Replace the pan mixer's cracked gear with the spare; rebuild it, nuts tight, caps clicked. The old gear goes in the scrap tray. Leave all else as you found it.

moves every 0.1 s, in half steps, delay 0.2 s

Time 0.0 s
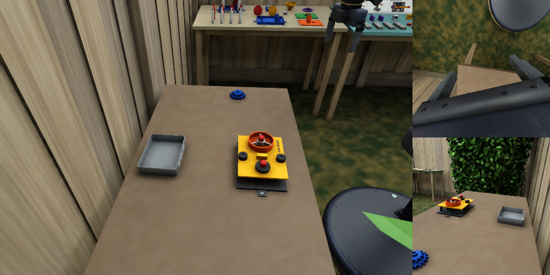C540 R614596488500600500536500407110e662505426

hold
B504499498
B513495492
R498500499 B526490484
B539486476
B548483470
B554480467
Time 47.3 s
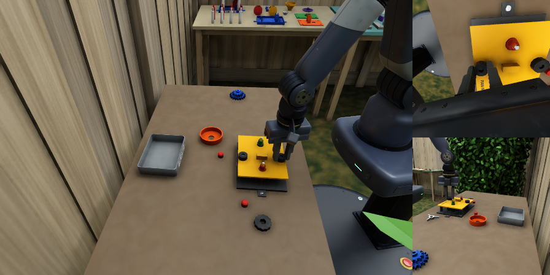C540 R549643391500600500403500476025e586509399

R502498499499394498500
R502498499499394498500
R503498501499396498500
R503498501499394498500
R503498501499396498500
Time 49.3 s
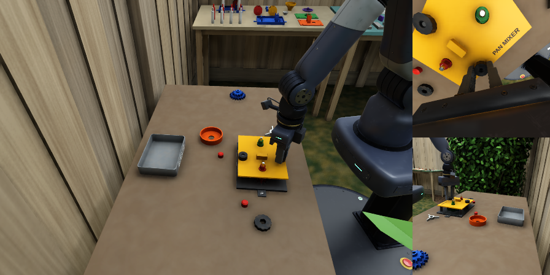C540 R549643391500600500552500585025e586509399

hold
hold
hold
R500498500500500500510
R500498500500500500509
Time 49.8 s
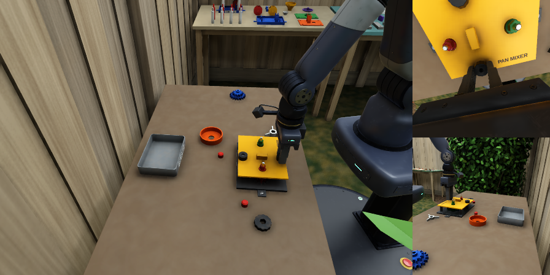C540 R549643391500600500507500600025e586509399

hold
hold
R501500502500524500500
R501500502500566500500
R503498501500594500500
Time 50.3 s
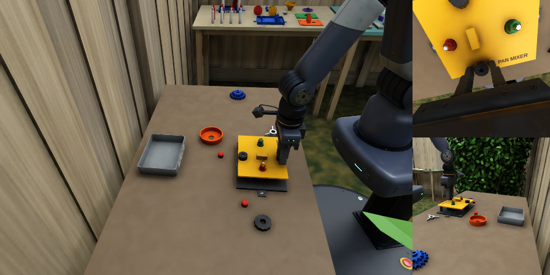C540 R549643391500600500507500600034e586509399

R503498501500602500500
R500500500500604500500
R500500500502604499500
R500500500502606499500
R501500502500606500500
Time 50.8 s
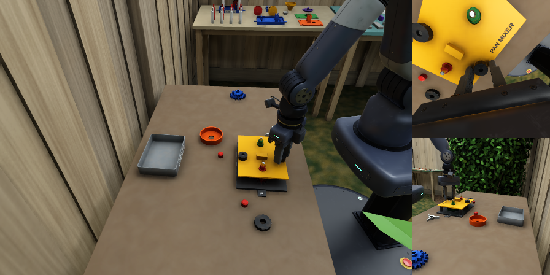C540 R549643391500600500577500564034e586509399

R501500502500606500500
R501498502500604500500
R500498500500604500500
R501498502500606500500
R501500502500604500500
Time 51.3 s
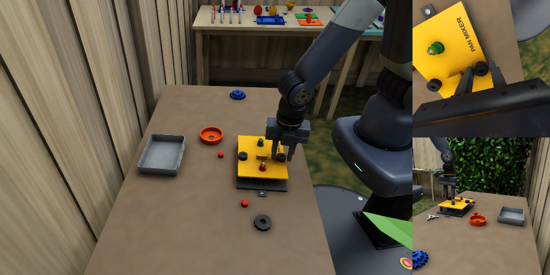C540 R549643391500600500593500462034e586509399

R503500501500604500500
R502500499500604500500
R500498500500604500500
R500500500500606500500
R501500502502604499500
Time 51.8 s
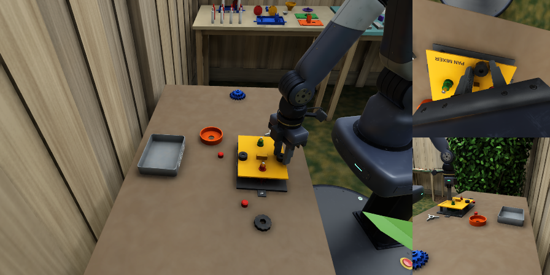C540 R549643391500600500530500405034e586509399

R501500502502606499500
R500498500500606500500
R500498500501606502500
R501500502501606502500
R501500502500606500500
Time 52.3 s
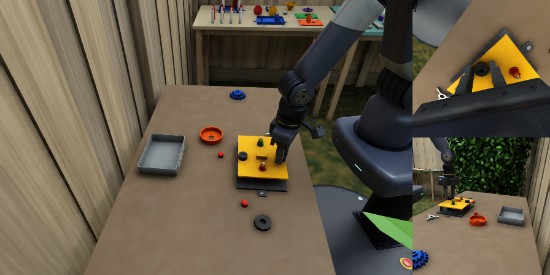C540 R549643391501600500437500422034e586509399

R501500502500604500500
R500498500500604500500
R502498499500606500500
R500500500500606500500
R501500502500604500500
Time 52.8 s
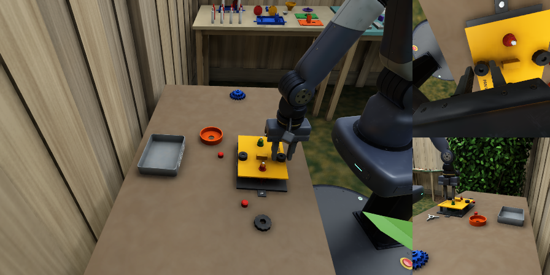C540 R549643391500600500402500519034e586509399

R501500502501580502500
R501498502501540502500
hold
hold
R500500500
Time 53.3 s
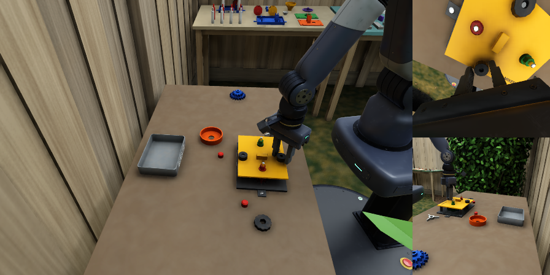C540 R549642391500600500435500576034e586509399

hold
R500500500500500500466
hold
hold
hold
R503500501500492500500
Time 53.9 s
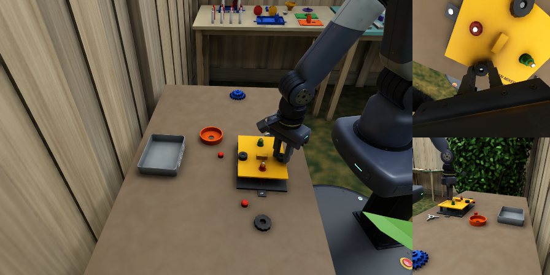C540 R549643391500600500435500576025e586509399

R503498501500456500500
R503498501499416498500
R503498501499398498500
R503498501500396500500
R503498501500396500500
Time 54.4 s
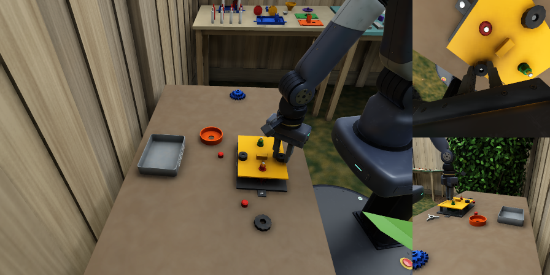C540 R549643391500600500414500551025e586509399

R503498501499394498500
R503498501499394498500
R501498502500396500500
R501498502500394500500
R501498502500394500500
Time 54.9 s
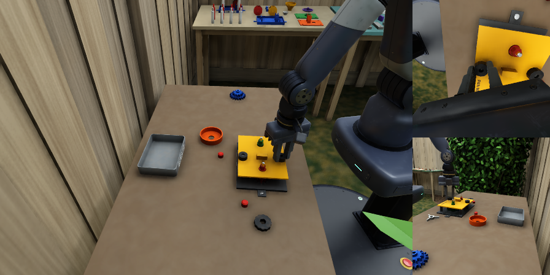C540 R549643391500600500414500449025e586509399

R501498502500394500500
R501498502500396500500
R503498501500396500500
R503498501500396500500
R502498499500396500500
